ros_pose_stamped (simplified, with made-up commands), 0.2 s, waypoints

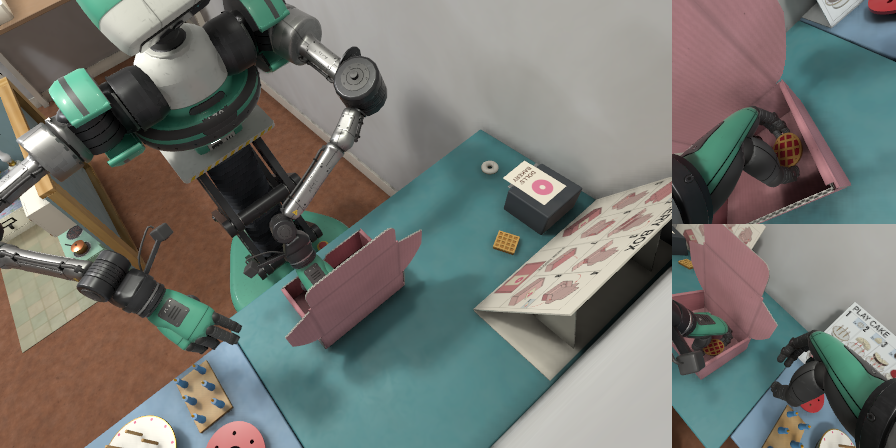R 506 -240 944, 0 18 -98, 94 34 7, 32, tips 15 24 124, 23 70 125, 6 70 126, -10 40 66, -21 39 60. L 516 -56 758, 1 0 -100, -100 0 -1, 50, tips 14 -12 124, 24 -77 126, 7 -77 125, -10 -43 57, -22 -41 52. Camera 921 -145 1633, -53 23 -82, 60 78 -17
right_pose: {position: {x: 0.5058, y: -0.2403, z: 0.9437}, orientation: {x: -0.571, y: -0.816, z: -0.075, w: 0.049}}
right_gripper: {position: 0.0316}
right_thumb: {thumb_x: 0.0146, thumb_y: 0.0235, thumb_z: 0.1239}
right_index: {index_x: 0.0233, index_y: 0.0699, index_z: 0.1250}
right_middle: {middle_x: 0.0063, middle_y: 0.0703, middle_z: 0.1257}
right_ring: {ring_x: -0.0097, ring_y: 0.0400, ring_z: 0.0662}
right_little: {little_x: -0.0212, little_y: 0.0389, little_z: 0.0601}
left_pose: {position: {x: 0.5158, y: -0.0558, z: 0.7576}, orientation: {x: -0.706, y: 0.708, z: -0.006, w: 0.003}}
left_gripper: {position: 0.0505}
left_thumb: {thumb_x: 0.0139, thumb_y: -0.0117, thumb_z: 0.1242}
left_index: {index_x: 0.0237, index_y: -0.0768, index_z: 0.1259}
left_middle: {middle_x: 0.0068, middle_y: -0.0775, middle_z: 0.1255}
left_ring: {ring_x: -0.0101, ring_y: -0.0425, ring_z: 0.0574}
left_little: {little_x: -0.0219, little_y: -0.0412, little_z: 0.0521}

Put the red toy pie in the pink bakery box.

right_pose: {position: {x: 0.5059, y: -0.2404, z: 0.9437}, orientation: {x: -0.571, y: -0.816, z: -0.075, w: 0.050}}
right_gripper: {position: 0.0318}
right_thumb: {thumb_x: 0.0145, thumb_y: 0.0238, thumb_z: 0.1239}
right_index: {index_x: 0.0234, index_y: 0.0704, index_z: 0.1250}
right_ring: {ring_x: -0.0097, ring_y: 0.0401, ring_z: 0.0659}
right_little: {little_x: -0.0212, little_y: 0.0392, little_z: 0.0593}
left_pose: {position: {x: 0.5157, y: -0.0558, z: 0.7563}, orientation: {x: -0.707, y: 0.708, z: -0.007, w: 0.004}}
left_gripper: {position: 0.0553}
left_thumb: {thumb_x: 0.0139, thumb_y: -0.0088, thumb_z: 0.1241}
left_index: {index_x: 0.0240, index_y: -0.0796, index_z: 0.1259}
left_middle: {middle_x: 0.0068, middle_y: -0.0803, middle_z: 0.1254}
left_ring: {ring_x: -0.0102, ring_y: -0.0426, ring_z: 0.0573}
left_little: {little_x: -0.0210, little_y: -0.0405, little_z: 0.0518}
